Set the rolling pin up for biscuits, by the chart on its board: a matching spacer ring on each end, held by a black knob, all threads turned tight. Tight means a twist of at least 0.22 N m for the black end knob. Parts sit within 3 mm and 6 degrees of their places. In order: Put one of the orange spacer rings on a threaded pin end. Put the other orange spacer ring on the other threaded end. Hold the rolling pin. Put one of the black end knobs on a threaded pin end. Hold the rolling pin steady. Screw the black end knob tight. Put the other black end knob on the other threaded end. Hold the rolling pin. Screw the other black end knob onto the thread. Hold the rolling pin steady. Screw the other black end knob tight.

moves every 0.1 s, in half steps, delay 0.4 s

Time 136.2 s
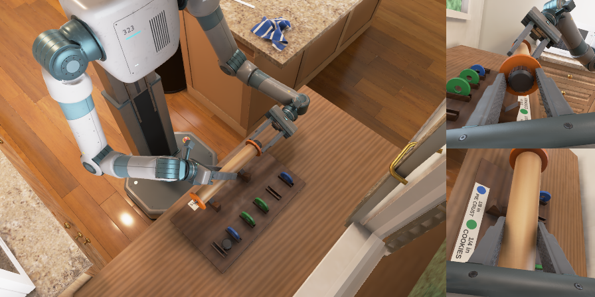C561 R504778376572565525564453439049e384771387 L527775402431501428436452561050e506768502

L499498502598500602500
L497498501598500602500e520490517
L497498501596500601500
L497498501596500601500
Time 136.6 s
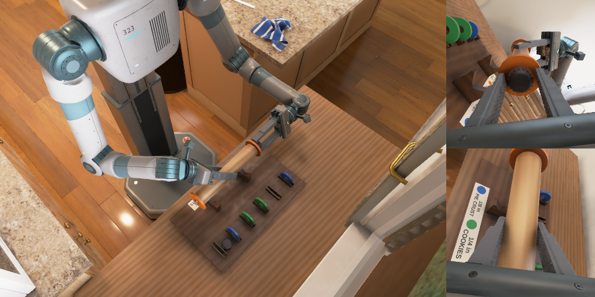C561 R504778376572565525564453439049e384771387 L527775402431501428482403517050e510767506

L499498502596500601500
L499498502596500601500e526486520
L498498503596500601500
L496498502596500601500
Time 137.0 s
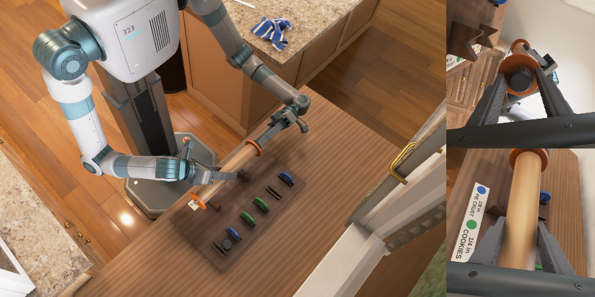C561 R504778376572565525564453439049e384771387 L527775402430500428540417461050e513765509

L497498501598500602500e528482519
L497498501592500596500
L497496501565500568500
L499496502534500536500
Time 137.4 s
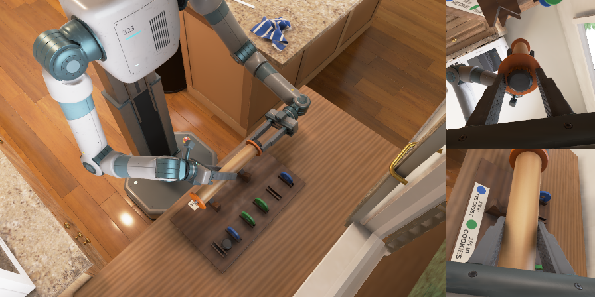C561 R504778376572565525564453439049e384771387 L527775402430499428571485431050e518762513

L497498501
hold
hold
L497498501498500499480
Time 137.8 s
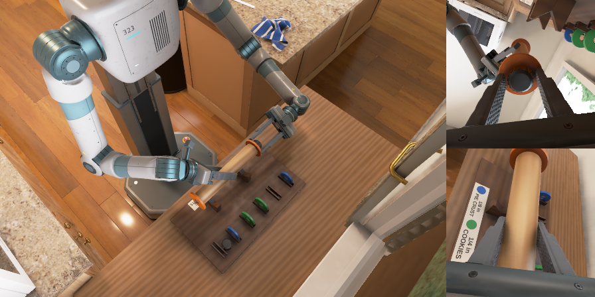C561 R504778376572565525564453439049e384771387 L527775402431499428559558443050e522759516

hold
hold
hold
L497496501495500493500
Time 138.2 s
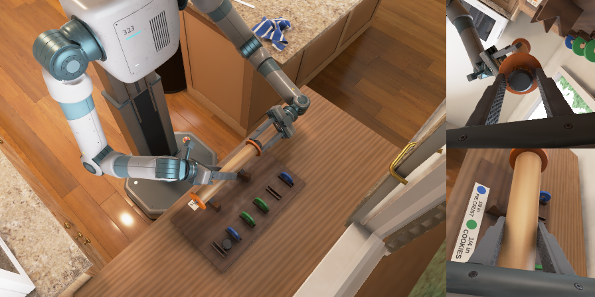C561 R504778376572565525564453439049e384771387 L527775402431499428555564446050e523759517

L497496501469500466500
L497498501437500433504e479514481
L497498501414500410500
L497500501405500400500
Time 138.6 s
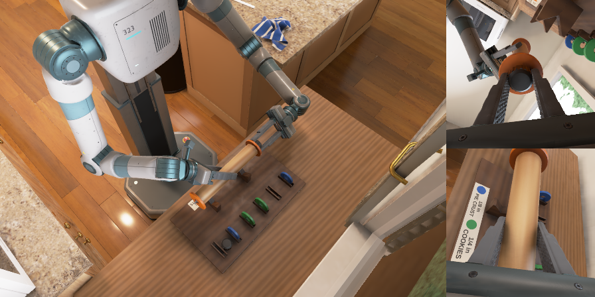C561 R504778376572565525564453439049e384771387 L527775402431499428556563446037e523759517

L497498501404500399500e471520474
L497500501404500399500
L497498501404498399500
L497498501402498398500e473514475
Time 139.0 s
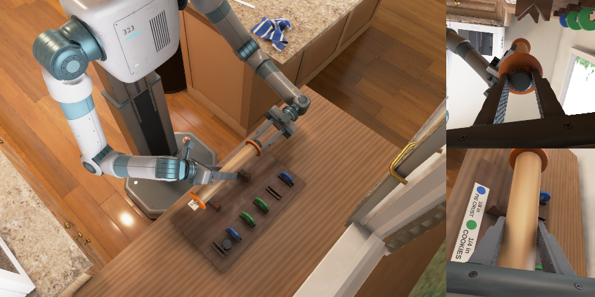C561 R504778376572565525564453439049e384771388 L527775402430499428571516431037e520761515

L497498501402498398500
L498498499402500398500
L498498499402500398500e477512475
L500498500402500398500
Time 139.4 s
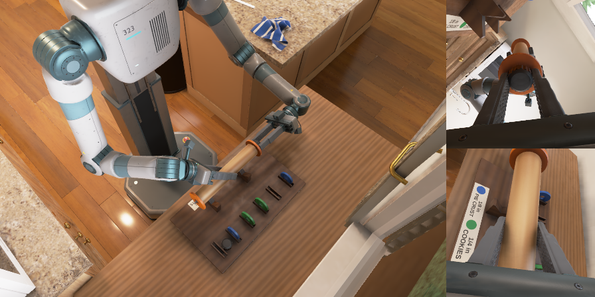C561 R504778376572565525564453439049e384772388 L527775402430500428557438445037e515764511

L499498502402498398500
L499498502404498399500e478508478
L497498501402498398500
L498498499402500398500
